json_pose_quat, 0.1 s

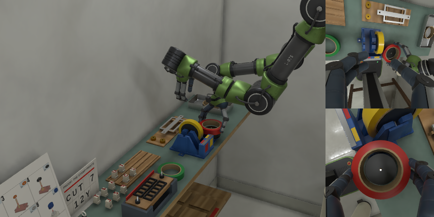R 541 -11 76, 11 37 -92, 96 -27 0, 100, tips 0 -58 146, 12 59 147, -12 59 147. L 595 130 276, 8 -27 -96, 1 -96 28, 42, tips 0 30 145, 12 -29 147, -12 -29 146. Base. Camera -216 1638 1074, 47 -76 -45, -86 -52 -2
{"right": {"position": [0.541, -0.011, 0.076], "rotation": [0.118, -0.782, -0.591, -0.157], "gripper": 0.100, "thumb": [0.000, -0.058, 0.146], "index": [0.012, 0.059, 0.147], "middle": [-0.012, 0.059, 0.147]}, "left": {"position": [0.595, 0.130, 0.276], "rotation": [0.139, 0.990, 0.011, 0.038], "gripper": 0.042, "thumb": [0.000, 0.030, 0.145], "index": [0.012, -0.029, 0.147], "middle": [-0.012, -0.029, 0.146]}, "base": [0.000, 0.000, 0.000]}

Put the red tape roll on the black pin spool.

{"right": {"position": [0.539, -0.012, 0.070], "rotation": [0.111, -0.783, -0.593, -0.151], "gripper": 0.085, "thumb": [0.000, -0.039, 0.147], "index": [0.012, 0.045, 0.149], "middle": [-0.012, 0.045, 0.148]}}
